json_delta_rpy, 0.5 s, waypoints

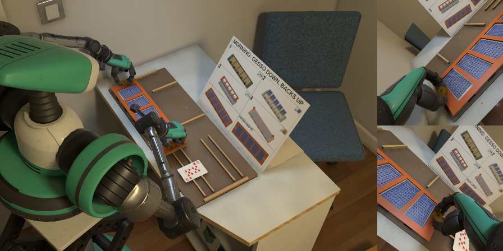R 437 -18 825, 0 0 -100, 99 -17 0, 21, tips 17 29 125, 24 65 125, 6 63 126, -10 43 56, -22 42 51. L 546 345 826, -1 -1 -100, -86 52 0, 20, tips 16 -28 124, 24 -64 125, 6 -63 126, -10 -43 56, -22 -42 51. Base. Camera -325 -750 2099, 51 44 -74, 66 -75 1

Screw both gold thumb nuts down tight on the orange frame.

{"right": {"position": {"x": 1.0, "y": -0.4, "z": 0.0}, "rotation": {"roll": 0.0, "pitch": 0.1, "yaw": 11.6}, "grip": 0.27, "thumb": {"thumb_x": -0.4, "thumb_y": -3.3, "thumb_z": 0.2}, "index": {"index_x": 0.1, "index_y": 2.3, "index_z": 0.2}, "middle": {"middle_x": 0.0, "middle_y": 2.9, "middle_z": 0.2}, "ring": {"ring_x": -0.3, "ring_y": -0.6, "ring_z": -0.5}, "little": {"little_x": 0.6, "little_y": -0.5, "little_z": 0.4}}, "left": {"position": {"x": -1.5, "y": -0.2, "z": 1.1}, "rotation": {"roll": 0.0, "pitch": 0.2, "yaw": 11.4}, "grip": 0.27, "thumb": {"thumb_x": 0.4, "thumb_y": 3.3, "thumb_z": 0.4}, "index": {"index_x": 0.3, "index_y": -3.2, "index_z": 0.4}, "middle": {"middle_x": 0.0, "middle_y": -2.9, "middle_z": 0.4}, "ring": {"ring_x": -0.2, "ring_y": 0.6, "ring_z": 0.5}, "little": {"little_x": 0.6, "little_y": 0.4, "little_z": 0.1}}}
